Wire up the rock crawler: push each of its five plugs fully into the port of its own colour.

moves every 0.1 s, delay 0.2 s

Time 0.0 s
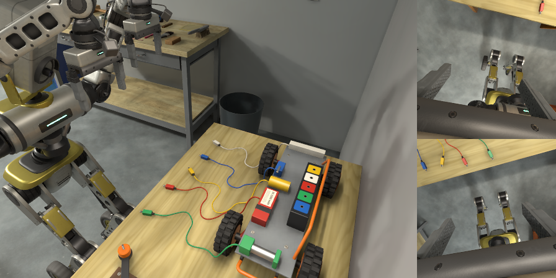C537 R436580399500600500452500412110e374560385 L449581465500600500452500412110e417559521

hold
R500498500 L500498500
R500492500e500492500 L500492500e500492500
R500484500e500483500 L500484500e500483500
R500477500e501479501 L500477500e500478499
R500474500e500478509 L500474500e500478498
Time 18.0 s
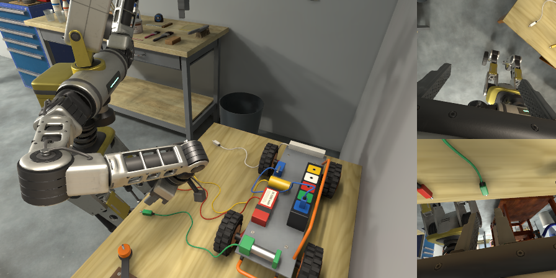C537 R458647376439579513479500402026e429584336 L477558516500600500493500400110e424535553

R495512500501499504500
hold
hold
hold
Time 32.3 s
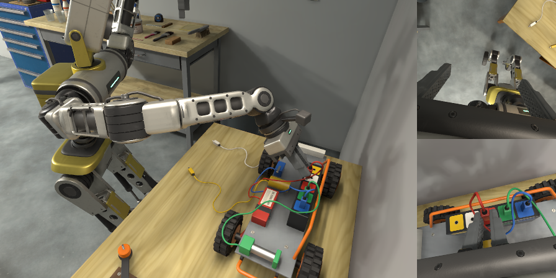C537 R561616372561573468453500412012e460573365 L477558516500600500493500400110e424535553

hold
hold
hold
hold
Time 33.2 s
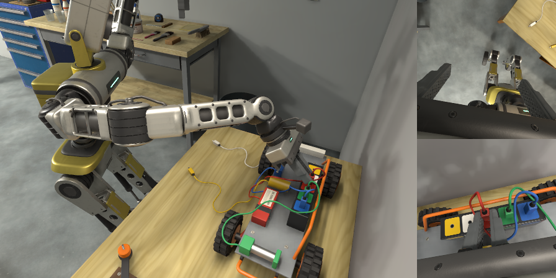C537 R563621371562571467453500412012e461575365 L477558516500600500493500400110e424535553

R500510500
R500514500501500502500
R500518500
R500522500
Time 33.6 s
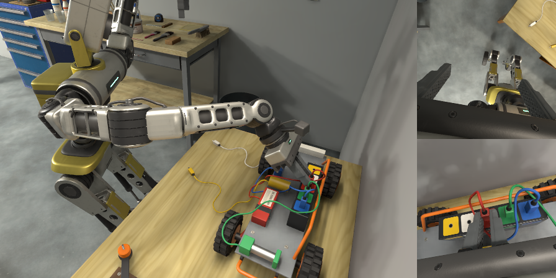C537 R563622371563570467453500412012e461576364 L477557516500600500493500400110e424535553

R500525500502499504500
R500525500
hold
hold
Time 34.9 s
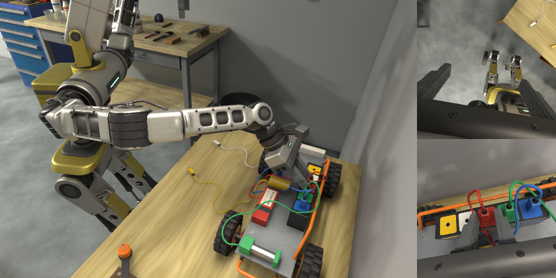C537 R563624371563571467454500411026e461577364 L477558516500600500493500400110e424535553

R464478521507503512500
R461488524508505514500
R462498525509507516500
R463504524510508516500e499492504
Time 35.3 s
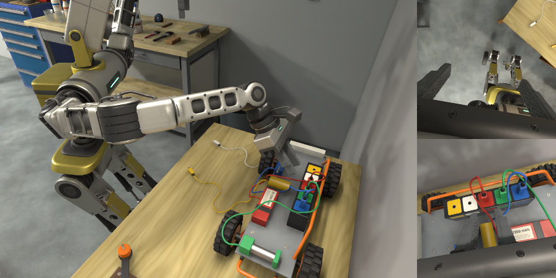C537 R552616377553580471452500412026e458571362 L477558516500600500493500400110e424535553

R463505525510508515500e498493502
R462505524510508515500e498497500
R463505524511507515500e498499498
R464506524512507514500
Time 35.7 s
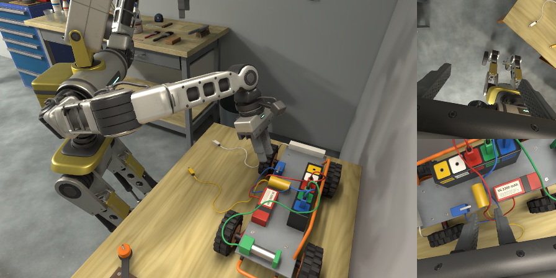C537 R536616387531593479443500418026e456567363 L477558516500600500493500400110e424535553

R464506524512508514500
R464509523512508514500
R466511522512507513500
R468514521513507513500
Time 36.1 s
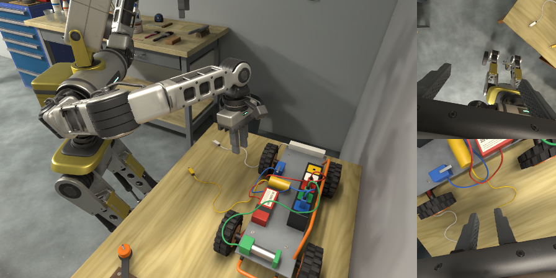C537 R520618397509599493434500425026e455568361 L477558516500600500493500400110e424535553

R470515520513507513500
R472519518514507512500
R474521517514507511500e494515487
R475524516514507511500e494516488
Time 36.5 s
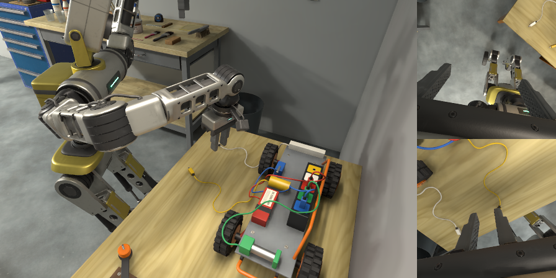C537 R507623405492599509427500431026e454572357 L477558516500600500493500400110e424535553

R477527516515507511500
R479530514515507511500
R481532513515506511500
R483534512515506510500
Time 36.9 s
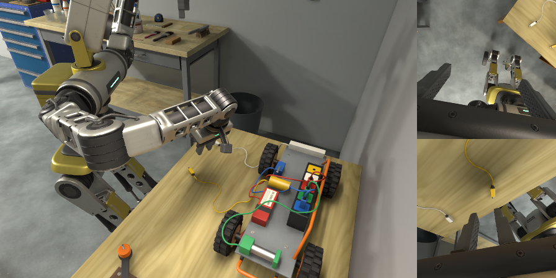C537 R495633413477593530420500439026e451580351 L477558516500600500494500400110e424535553

R485535510514506508500
R488530507512505506500
R492522505509503505500
R496511503
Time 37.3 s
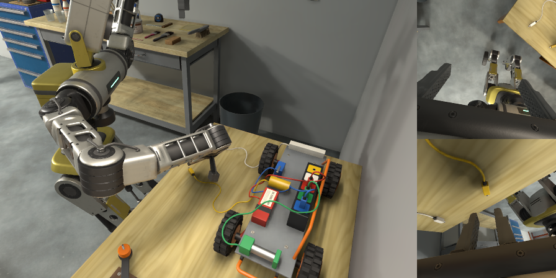C537 R487649419467577555414500449026e448592346 L477558516500600500493500400110e424535553

R499504501501501501500e501499501
R500500500
hold
R501502500
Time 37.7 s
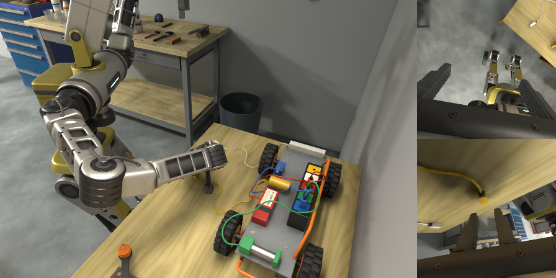C537 R484655420465571562413500451026e447596345 L477558516500600500493500400110e424535553

R501509500
R501517500
R500518500
R500513500
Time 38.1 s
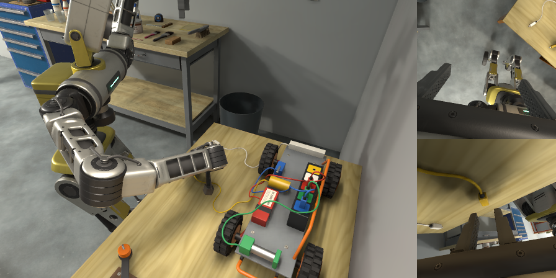C537 R485656420466571562413500451026e448597345 L477558516500600500493500400110e424535553

R500507499
hold
R500500500
R500500500500500500474
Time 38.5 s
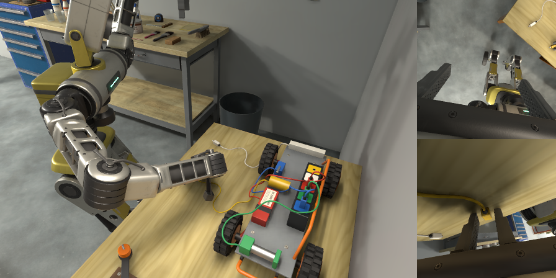C537 R485662420465571562413500451026e449599346 L477558516500600500493500400110e424535553

hold
hold
hold
hold
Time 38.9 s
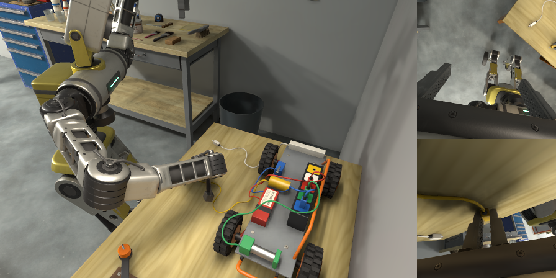C537 R485662420465571562413500451012e449599346 L477558516500600500493500400110e424535553

hold
R503489499497498498500
R507478498493496495500
R511466497488495493500
R513460496486494492500e507467509
R516458494485494491500
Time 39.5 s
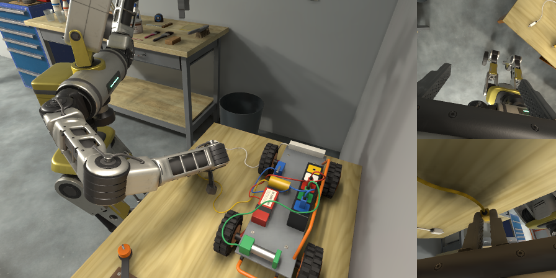C537 R487656419467576555414500448012e449596346 L477558516500600500493500400110e424535553

R519459493485494490500
R522461492485493489500
R523465491486493489500
R526468490486493489500
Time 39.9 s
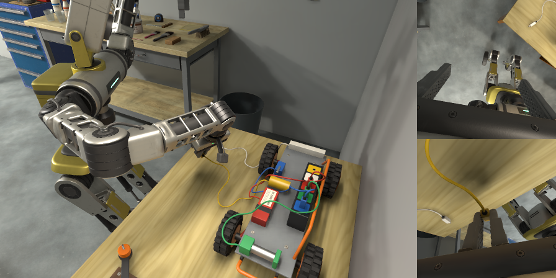C537 R493640417474589537419500442012e452583351 L477558516500600500493500400110e424535553

R529471489486493489500
R532474488486493488500e508478521
R534477487487493488500e507481520
R536480486487493487500e507486519
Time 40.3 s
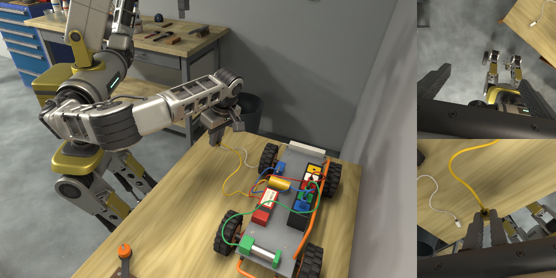C537 R504626413487598515425500433012e456573359 L477558516500600500493500400110e424535553

R539484485488492487500e507490518
R542486484488492486500
R543488483488493486500
R544490483489493486500
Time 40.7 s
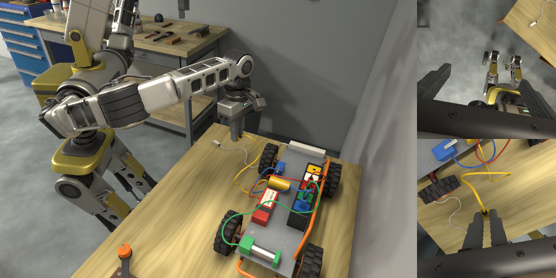C537 R520617407505600495433500425012e459566368 L477558516500600500493500400110e424535553

R545491483489492486500
R546491482489492485500
R546491482490493484500
R545495482491493484500
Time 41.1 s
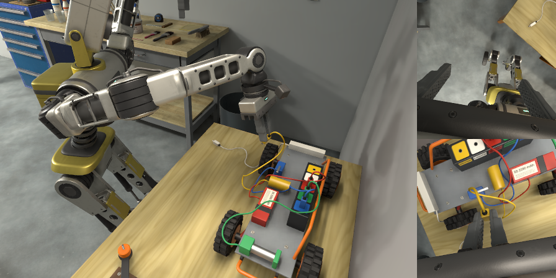C537 R542611399529593479443499418012e462565375 L477558516500600500493500400110e424535553

R545501482491493484500
R542512482492495485500
R536522483493497487500
R526525487495498490500
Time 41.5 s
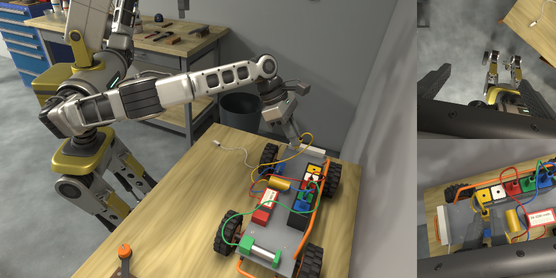C537 R561609391552580471452500413012e466569379 L477558516500600500493500400110e424535553

R517523491497499493500
R509514496
R503506499
hold
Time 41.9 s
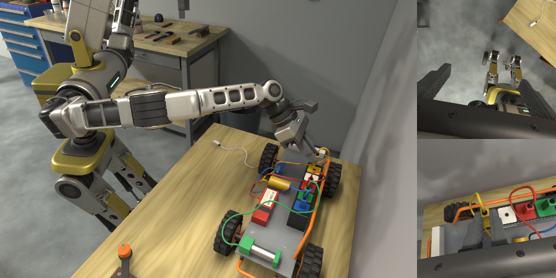C537 R571618387562571467454500411012e469576380 L477558516500600500493500400110e424535553

R499501500500500500500
hold
R500500500
hold
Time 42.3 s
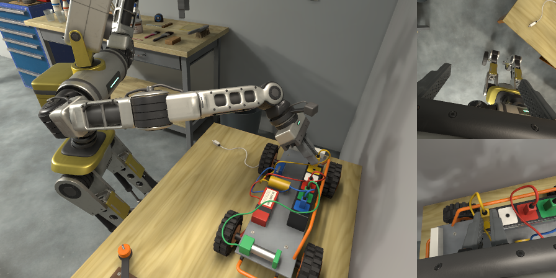C537 R572619386563571467454500411012e469577380 L477558516500600500493500400110e424535553

R501503500
R501507500
R500509500
R500509501
R500511500501500501500
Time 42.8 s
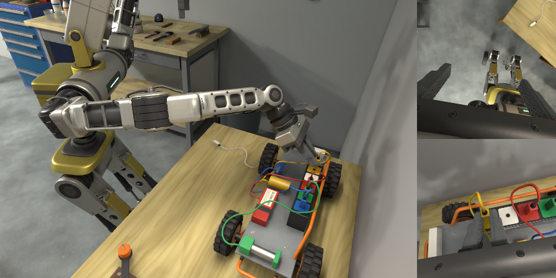C537 R572621386563571467453500412012e470577380 L477558516500600500493500400110e424535553

R500516500501500502500
R500521500501500503500
R500525500
R500525500
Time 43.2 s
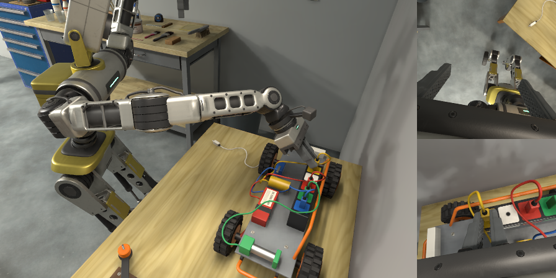C537 R572623386563570467453500412012e470578380 L476557516500600500493500400110e424535553

R500524500502500505500
R500521500
hold
R500519500
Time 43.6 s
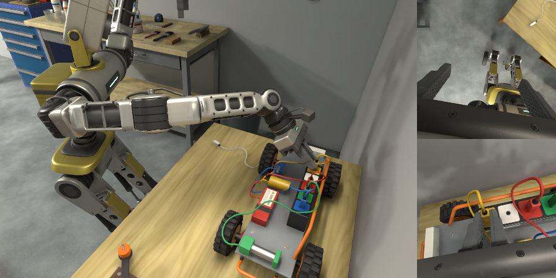C537 R572624386563570467453500412012e470579380 L476557516500600500493500400110e424535553

R500511500501499503500
R500503500500499502514e499496501
R500502500
R500498500
hold
